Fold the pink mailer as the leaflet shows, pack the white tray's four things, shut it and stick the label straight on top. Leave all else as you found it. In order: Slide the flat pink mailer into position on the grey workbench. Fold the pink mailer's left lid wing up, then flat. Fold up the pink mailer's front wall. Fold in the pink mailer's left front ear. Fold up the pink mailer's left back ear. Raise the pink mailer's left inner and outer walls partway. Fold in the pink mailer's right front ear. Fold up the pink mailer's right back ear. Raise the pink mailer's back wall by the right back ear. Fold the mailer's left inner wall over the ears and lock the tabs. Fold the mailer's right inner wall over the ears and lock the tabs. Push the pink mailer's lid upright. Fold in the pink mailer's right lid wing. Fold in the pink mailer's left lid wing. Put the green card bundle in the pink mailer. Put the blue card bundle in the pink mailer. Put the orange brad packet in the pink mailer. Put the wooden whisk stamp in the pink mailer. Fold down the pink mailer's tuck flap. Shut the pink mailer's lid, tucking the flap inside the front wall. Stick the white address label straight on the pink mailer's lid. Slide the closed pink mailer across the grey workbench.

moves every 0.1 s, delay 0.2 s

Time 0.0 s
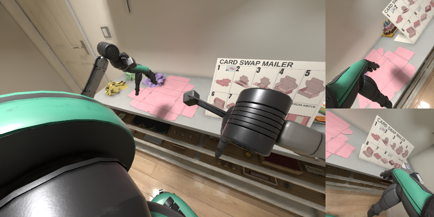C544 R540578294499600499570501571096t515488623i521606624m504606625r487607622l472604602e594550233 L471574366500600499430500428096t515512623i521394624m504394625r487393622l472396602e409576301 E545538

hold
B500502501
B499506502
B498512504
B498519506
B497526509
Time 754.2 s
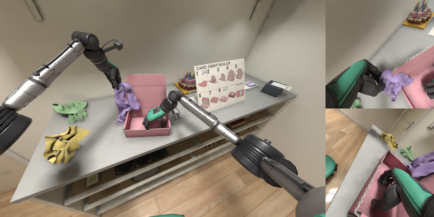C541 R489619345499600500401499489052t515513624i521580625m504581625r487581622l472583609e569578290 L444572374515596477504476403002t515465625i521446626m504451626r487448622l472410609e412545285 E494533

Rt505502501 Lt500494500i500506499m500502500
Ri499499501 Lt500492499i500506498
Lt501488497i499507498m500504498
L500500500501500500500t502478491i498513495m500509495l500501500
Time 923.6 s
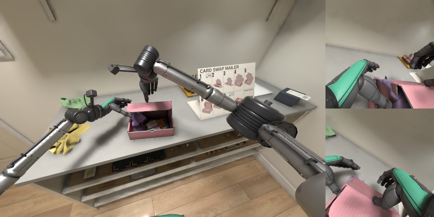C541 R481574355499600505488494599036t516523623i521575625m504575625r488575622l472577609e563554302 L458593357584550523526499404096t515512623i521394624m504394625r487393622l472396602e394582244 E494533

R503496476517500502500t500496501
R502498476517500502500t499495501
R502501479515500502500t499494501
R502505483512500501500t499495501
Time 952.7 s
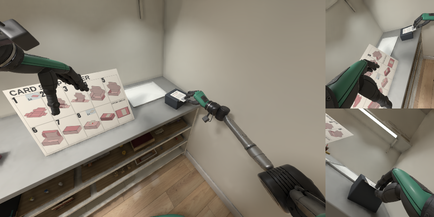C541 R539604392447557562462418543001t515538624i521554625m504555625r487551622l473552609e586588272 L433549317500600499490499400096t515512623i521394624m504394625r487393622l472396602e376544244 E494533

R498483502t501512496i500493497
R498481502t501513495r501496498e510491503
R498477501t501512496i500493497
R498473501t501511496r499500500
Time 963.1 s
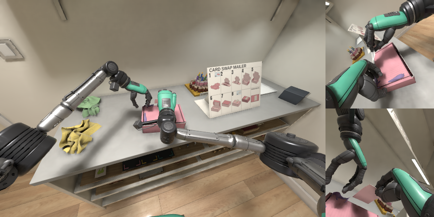C541 R499580359499557582499418557000t515541624i522551625m504554625r487547621l473551609e585571288 L474591361503600501404503473033t515480624i521432625m504431625r487427622l473424609e417561283 E494533

Lt500496500i500505500m500505500r500506500l500504500
Lt500496500i500505500m500505500r500506500l500505500
Lt500496500i500505500m500505500r500506500l500505500
Lt500496500i500505500m500505500r500506500l500505500
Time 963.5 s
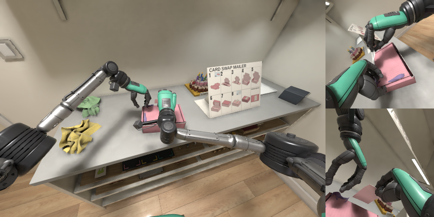C541 R499580359499557582499418557000t515541624i522551625m504554625r487547621l473551609e585571288 L474592361503600501404503473022t515475624i521438625m504437625r487434622l472429609e417561283 E494533

Lt500496500i500505500m500505500r500506500l500505500
Lt500495500i500506500m500505500r500506500l500505500
Lt499495500i500506500m500505500r500506500l500505500
Lt499495500i500505500m500505500r500506499l500505500
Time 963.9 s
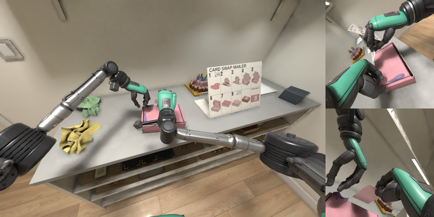C541 R499580359499557582499418557000t515541624i522551625m504554625r487547621l473551609e585571288 L474592361503600501404503473011t516470624i521445626m504444625r487442622l472436609e417561283 E494533

Lt500495500m500505500r500505499l500506500
R500502497500501500500 Lt500495500m500503500l500506500
R500508490500503500500e497503500 Lt500495500l500506500
R500514486500503500500 Lt500495500
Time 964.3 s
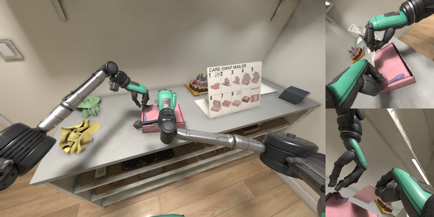C541 R500580359499557582499418557000t515541624i522551625m504554625r487547621l473551609e585572288 L474592361503600501404503473000t515463624i521449626m504449625r487449621l472443609e417561283 E494533

R500516488500502500500 Lt500495500
R501517490 Lt501491497i499505498m500502499
R501517489 Lt502483493i499510496m500505498
R501517487 Lt503474487i498515493m501507496
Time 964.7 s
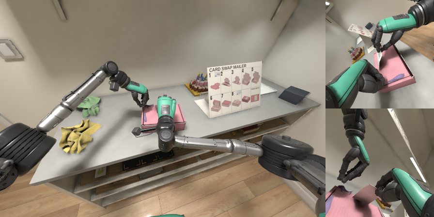C541 R500586354502558582501418558000t515541624i522551625m504554625r487547621l473551609e584574287 L474591361503600501404503473000t515459625i521449626m504450625r487449621l472447609e417561283 E494533

R501518487 Lt506462477i498523488m501510494
R501514490 Li499524487m501510494
hold
R500502499 Lt507470481i499523488m503508495
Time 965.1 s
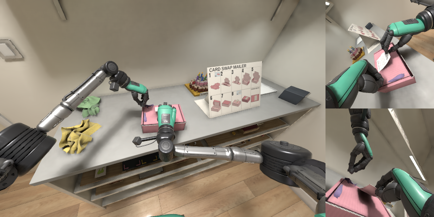C541 R500593349502558582501418558000t515541624i522551625m504554625r487547621l473551609e585577284 L474591361503600501404503473000t513453622i520449626m502452624r487449621l472447609e417561283 E494533

R500500500 Lt505480490i498516493m502505498
Lt506476486i498519491m501507496
Lt505473484i496520490m500508495
Lt504479488i495515492m501507496
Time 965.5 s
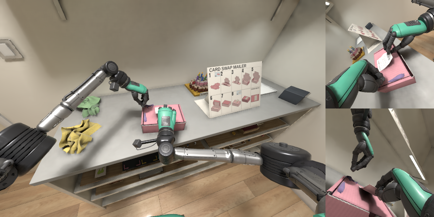C541 R500594348502558582501418558000t515541624i522551625m504554625r487547621l473551609e585578284 L474591361503600501404503473000t514451621i524450625m504451625r487449621l472447609e417561283 E494533

R500500500500501500500 Lt507470480i496522488m502510494
R499503499 Li496521489
R498506497500502500500 Li495518490
R498508497500502500500 Lt507474483i497519490
R498509497500502500500e494502501 Lm503509495
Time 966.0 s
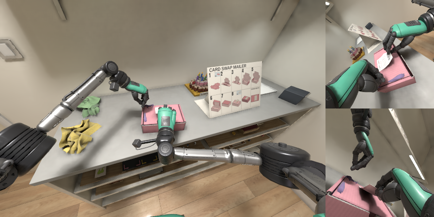C541 R500594348502558582501418558000t515541624i522551625m504554625r487547621l473551609e583579284 L474591361503600501404503473000t513447619i521453624m502451624r487449621l472447609e417561283 E494533

R499509497
R500509498
R500508498 Li497520489m501511494
R500506499
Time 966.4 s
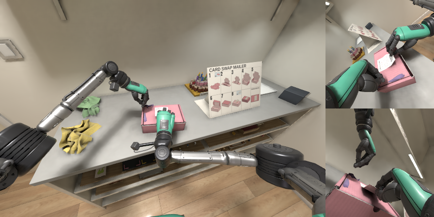C541 R500598347504557582503418557000t515541624i522551625m504554625r487547621l473551609e582580284 L474592361503600501404503473000t514446619i522452625m504450625r487449621l472447609e417561283 E494533

R500503500
hold
hold
R501500500500499500500t503510497r501498499
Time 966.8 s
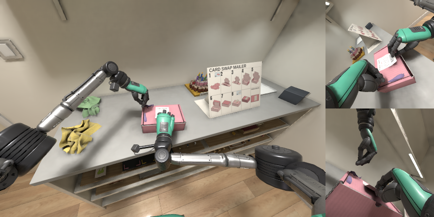C541 R500600347504558582503418557000t516541624i522551625m504553625r487548622l473551609e582580283 L474592361503600501404503473000t514445619i522453624m504450625r487449621l472447609e417561283 E494533

R502500500500498500500
R503500500500497500500
R503500500500496500500
R503500500500496500500
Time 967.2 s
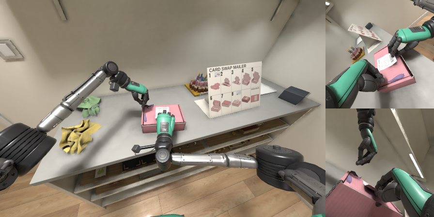C541 R500600347503558582502418557000t516540624i522551625m504553625r488548621l473551609e583580283 L474592361503600501404503473000t514445619i522453624m504450625r487449621l472447609e417561283 E494533

hold
R501499500t501511496r500498499
hold
hold
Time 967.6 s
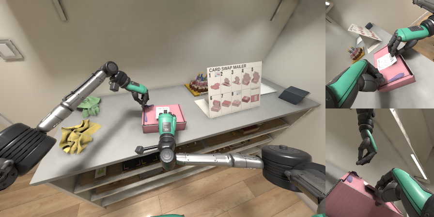C541 R501600347500557582499418557000t516540624i522551625m504553625r488547621l473551609e586579282 L474592361503600501404503473000t514445619i522453624m504450625r487449621l472447609e417561283 E494533

hold
L507506496
L514513493500499500500
L518518491
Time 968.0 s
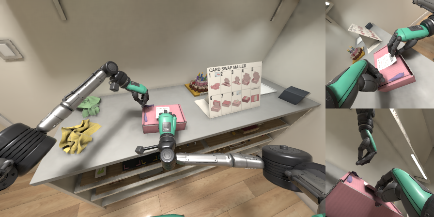C541 R501600347500557582499418557000t516541624i522551625m504553625r487547621l473551609e586579282 L474592361503600501404503473000t514445619i522453624m504450625r487449621l472447609e417561282 E494533

L518517492500499500500
L513515494500499500500
L507512497
L503511499
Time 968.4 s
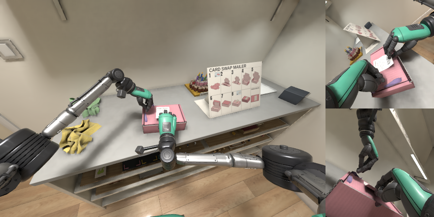C541 R501600347500558582499418557000t516541624i522551625m504553625r487547621l473551609e586579282 L482599358503600501404503472000t514445619i522453624m504450625r487449621l472447609e418566281 E494533

L502510500
L501506500
hold
hold
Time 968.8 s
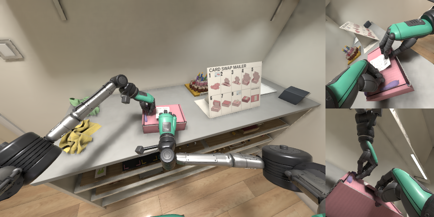C541 R501600347500557582499418557000t516541624i522551625m504553625r487547621l473551609e586579282 L483603358503600501404503471000t514445619i522453624m504451624r487449621l472447609e419567280 E494533

R501494502500499500500
R503487504
R503482506500499500500t500511496r500501500
R502482506500499500500r500501500l500499500
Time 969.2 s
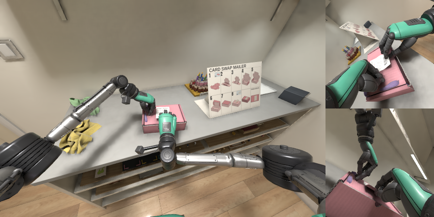C541 R501599347499557582499418557000t516541624i522551625m504553625r488546621l473551609e587578283 L483603358503600501404503471000t514445619i522453624m504451624r487449621l472447609e419567280 E494533

R500481507
R500482509
R499482510e501491507
R499484510e500491507
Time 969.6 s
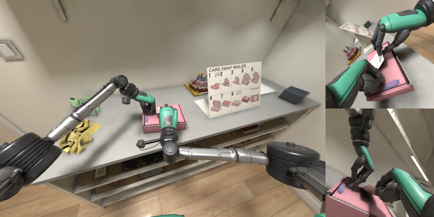C541 R501591350498557582498418557000t516541624i522551625m504553625r488547621l473550609e588575284 L483603358503600501404503471000t514445619i522453624m504451624r487449621l472447609e419567280 E494533

R498485510
R498486510
R499487507
R500489503
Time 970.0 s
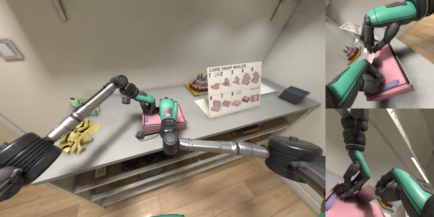C541 R501585354498557582498418557000t516541624i522551625m504553625r488547621l473550609e587572287 L483603358503600501404503471000t514445619i522453624m504451624r487449621l472447609e419567280 E494533

R500493501
hold
hold
hold
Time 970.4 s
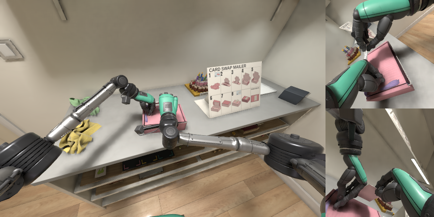C541 R501581355498557582498418557000t516541624i522551625m504553625r488547621l473550609e587571287 L483603358503600501404503471000t514445619i522453624m504451624r487449621l472447609e419567280 E494533

hold
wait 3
L497496501
R500500501 L494489502
L488482504e493489502
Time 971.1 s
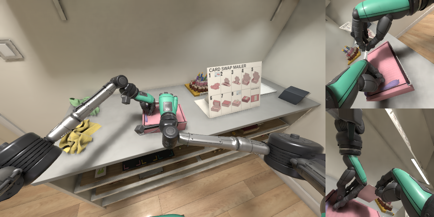C541 R501581355498557582498418557000t516541624i522551625m504553625r488547621l473550609e587571287 L483603358503600501404503471000t514445619i522453624m504451624r487449621l472447609e419567281 E494533

L483479505
L481480505
L484483505
L490490503
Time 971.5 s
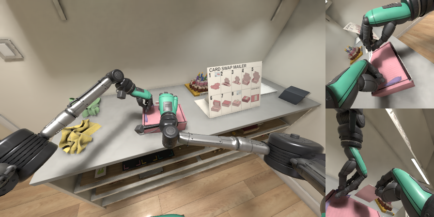C541 R501581356498557582498418557000t516541624i522551625m504553625r488547621l473550609e587571287 L477596359503600501404503471000t514445619i522453624m504451625r487449621l472447609e416563281 E494533

hold
hold
L500499500
R500501499500499500500
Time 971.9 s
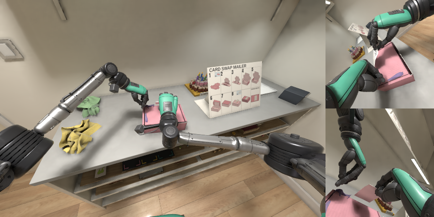C541 R501581356498557582498418557000t516541624i522551625m504553625r488547621l473550609e587571287 L474592360503600501404503471000t514445619i522453624m504451625r487449621l472447609e415561282 E494533

R502506499500497500500
R504513497500495500500
R504516494
R503517490500498500500
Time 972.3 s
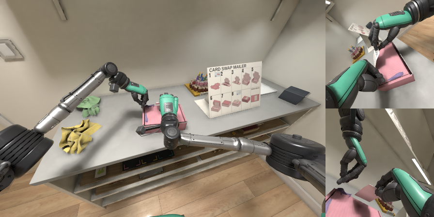C541 R501584355495557582496418557000t516541624i522551625m504553625r488547621l473550609e590571286 L474592361503600501404503471000t514445619i522453624m504451625r487449621l472447609e416561282 E494533

R502518488
R502518488
R502519489e502504496
R502518491
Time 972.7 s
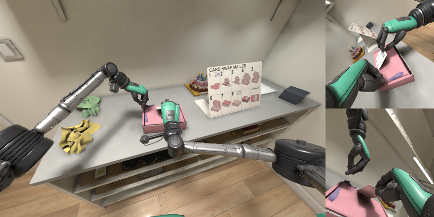C541 R502591351493557582495418557000t515541624i522551625m504553625r488547621l473550609e591574283 L474592360503600501404503471000t514445619i522453624m504451625r487449621l472447609e416561282 E494533

R502512495
L500500500
hold
hold
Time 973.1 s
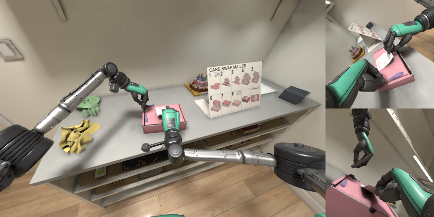C541 R503596348493557582495418557000t515541624i522551625m504553625r488547621l473550609e592575282 L474592360503600501404503471000t514445619i522453624m504451625r487449621l472447609e416561282 E494533

hold
hold
R500498499
hold
hold
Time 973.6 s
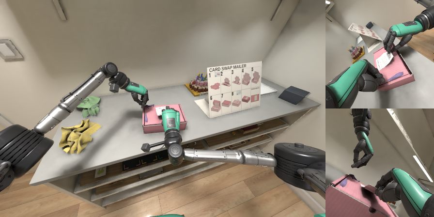C541 R503596348493557582495418557000t515541624i522551625m504553625r488547621l473550609e592575282 L474592361503600501404503471000t514445619i522453624m504451625r487449621l472447609e416561282 E494533

R500500500
hold
hold
R499501499500501500500
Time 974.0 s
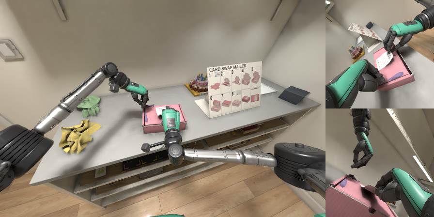C541 R503596348493557582495418557000t515541624i522551625m504553625r488547621l473550609e592575282 L474592361503600501404503471000t514445619i522453624m504451625r487449621l472447609e416561282 E494533

R499502499
R499504498500501500500
R499504498500501500500
hold
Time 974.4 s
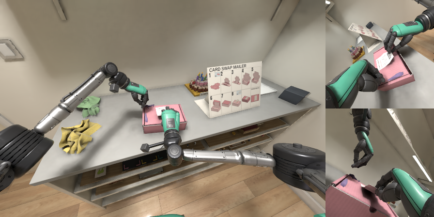C541 R503597348494557582496418557000t515541624i522551625m504553625r488547621l473550609e591575282 L474592361503600501404503471000t514445619i522453624m504451625r487449621l472447609e416561282 E494533

hold
R500500500
hold
hold
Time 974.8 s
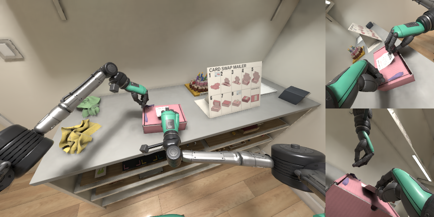C541 R503597347495557582496418557000t515541624i522551625m504553625r488547621l473550609e590576282 L474592361503600501404503471000t514445619i522453624m504451625r487449621l472447609e416561282 E494533

R499499500500501500500
R498498500500503500500
R497499500500504500500
R497500500500503500500
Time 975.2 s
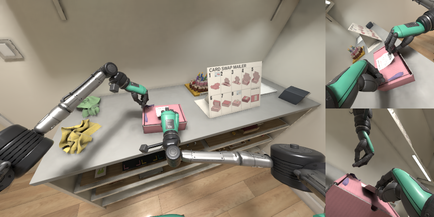C541 R502597348496557582497418557000t515541624i522551625m504553625r488547621l473550609e589576282 L474592361503600501404503471000t514445619i522453624m504451625r487449621l472447609e415561282 E494533

R498500499500502500500
hold
hold
R500499500
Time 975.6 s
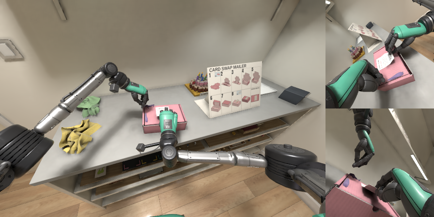C541 R501597347499557582499418557000t515541624i522551625m504553625r488547621l473550609e587578282 L474592361503600501404503471000t514445619i522453624m504451625r487449621l472447609e416561282 E494533

L502500500
L510502502
L520504505
L531506508
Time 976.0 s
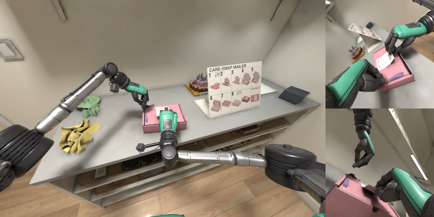C541 R501597347499557582499418557000t515541624i522551625m504553625r488547621l473550609e587578282 L476592361503600501404503471000t514445619i522453624m504451625r487449621l472447609e417561282 E494533

L537507509
L538508509
L535509508
L529510506
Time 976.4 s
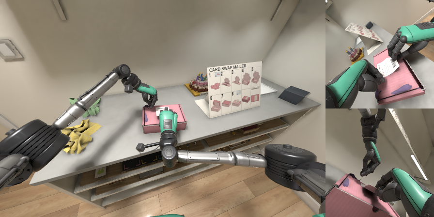C541 R501597347499557582499418557000t515541624i522551625m504553625r488547621l473550609e587578282 L489595364503600500404503471000t514445619i522453624m504451625r487449621l472447609e427560286 E494533

L522510504501500499500
L515510502
L509511501
L503510500
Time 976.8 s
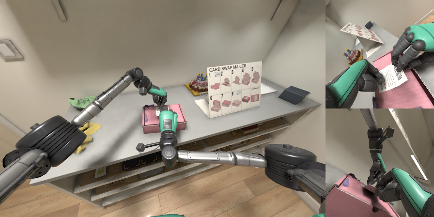C541 R501597347499557582499418557000t515541624i522551625m504553625r488547621l473550609e587578282 L499600366504600501404504471000t514445619i522453624m504451625r487449621l472447609e436560288 E494533

L501510500
hold
L499506499
hold
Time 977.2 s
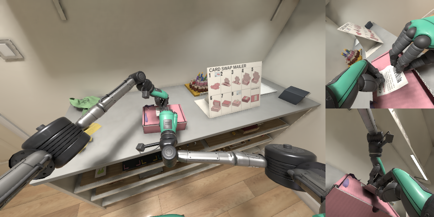C541 R502597348499557582499418557000t515541624i522551625m504553625r488547621l473550609e587578283 L500602367504600501404504471000t514445619i522453624m504451624r487449621l472447609e437561288 E494533

hold
R500502500
R500505499
R500506499
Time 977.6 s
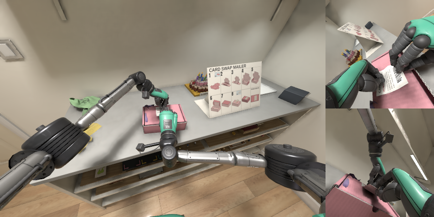C541 R501597348499557582499418557000t515541624i522551625m504553625r488547621l473550609e587578283 L500602367504600502404504471000t514445619i522453624m504451624r487449621l472447609e437561288 E494533

R500506499
R500505500
R500504501
R500503501
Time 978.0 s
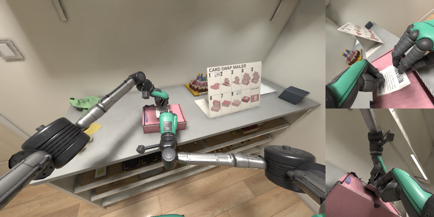C541 R501600347499557582499418557000t515541624i522551625m504553625r487548621l473550609e587579282 L500602367504600502404504471000t514445619i522453624m504451624r487449621l472447609e437561288 E494533

hold
hold
hold
R500500502t501506499i499496499m500499500
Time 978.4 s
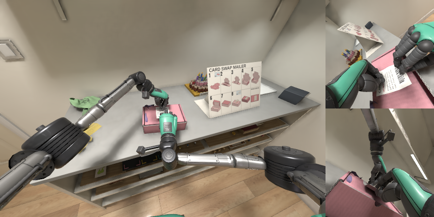C541 R501600347499557582499418557000t515541624i522551625m504553625r487549621l473550609e587579282 L500602367504600502404504471000t514445619i522453624m504451624r487449621l472447609e437561288 E494533

R500499502t500501500i500500501m500500501r500499500
Rt500499500i500501500m500501500r500501500l500501500
Rt500499499i500502499m500502499r500502500l500502500
Rt500498499i500503499m500503499r500503500l500503500
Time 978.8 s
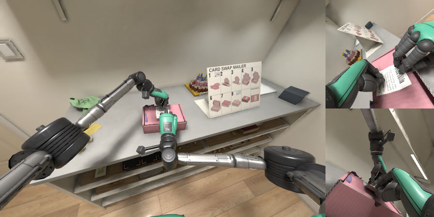C541 R501600347499557582499418557000t516539625i522552626m504553626r487549621l473550609e587579282 L500602367504600502404504471000t514445619i522453624m504451624r487449621l472447609e437561288 E494533

Rt500497500i500503500m500504500r500503500l500504500
Rt500490500i500509500m500509500r500511500l500510500
Rt499489500i500509500r500509500l500513500
Rt499492500i500505500m500503500r500508500l499509500
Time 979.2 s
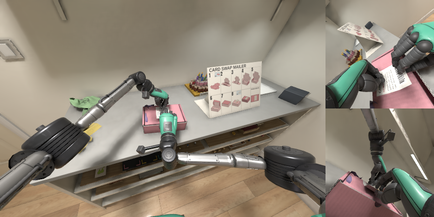C541 R502600347499557582499418557007t516535624i522557625m504559625r487554621l473556609e587579282 L500602367504600502404504471000t514445619i522453624m504451624r487449621l472447609e437561288 E494533

Rt499492500i500505501m500503501r500507500l500507500
Rl500504500
Rt499495500
hold
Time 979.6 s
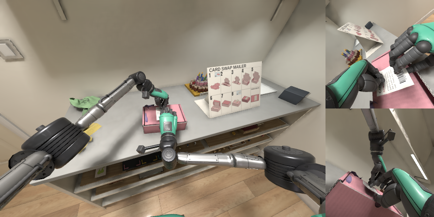C541 R501600347499557582499418557023t515526624i522565625m504565625r487565621l473567609e587579282 L500602367504600502404504471000t514445619i522453624m504451624r487449621l472447609e437561288 E494533

Rt499498501
hold
hold
Rt500499501
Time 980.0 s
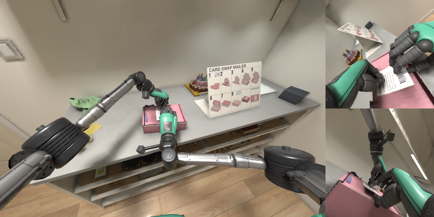C541 R501600347499557582499418557024t515526624i522565625m504565626r487566621l473568609e587579282 L500602367504600502404504471000t514445619i522453624m504451624r487449621l472447609e437561288 E494533

R501501499
R501500495
R501499491t500499500
R501499488
